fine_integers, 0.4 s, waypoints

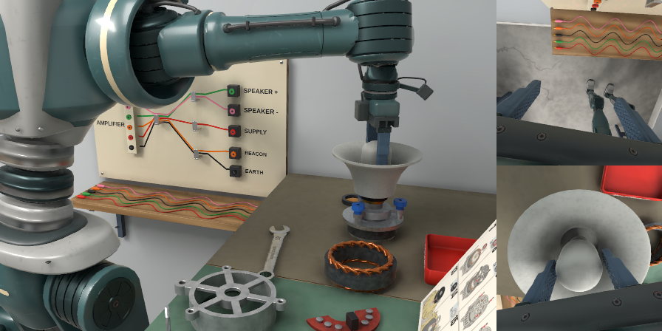R 446 -442 169, 0 0 -100, -84 -54 0, 66. L 442 372 251, 0 0 -100, 0 -100 0, 110. Base. Camera -543 -737 481, 81 49 -31, 51 -86 -2
44564,-44183,16852,27563,-15034,67,6604,44230,37185,25092,31414,4,-3,11000,0,0,0

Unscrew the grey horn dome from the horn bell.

44564,-44167,16859,16914,-26483,96,6603,44241,37178,25089,31415,4,-4,11000,0,3,2
